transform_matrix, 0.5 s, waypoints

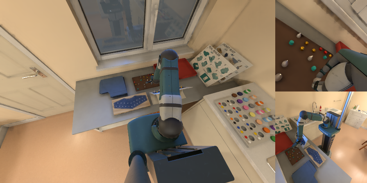R 601 -119 50, 0 0 -100, 97 -24 0, 2, tips 15 35 124, 16 60 125, 7 44 68. Base. Camera 6 160 934, 50 -9 -86, -19 -98 0
matrix: 0.243 0.970 0.001 0.601 0.970 -0.243 0.001 -0.119 0.001 0.001 -1.000 0.050; gripper: 0.002; thumb: 0.015 0.035 0.124; index: 0.016 0.060 0.125; middle: 0.007 0.044 0.068
base: 0.000 0.000 0.000

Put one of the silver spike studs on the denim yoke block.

matrix: 0.138 0.990 -0.002 0.546 0.990 -0.138 0.000 -0.051 0.000 -0.002 -1.000 0.114; gripper: 0.000; thumb: 0.016 0.041 0.122; index: 0.016 0.055 0.124
